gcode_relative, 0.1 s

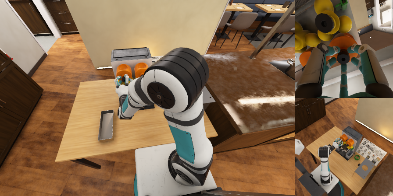R 576 245 328, 100 1 0, 0 21 98, 43, tips 0 -30 146, 28 -9 146, 18 24 146, -17 24 146, -29 -9 146. Base. Head -9 52. Camera 16 177 823, 61 -9 -78, -15 -99 0

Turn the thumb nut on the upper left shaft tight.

G91 G1 X-0.3 Y0.2 Z-0.4 A-11.5 B-0.2 C0.0 S43.1
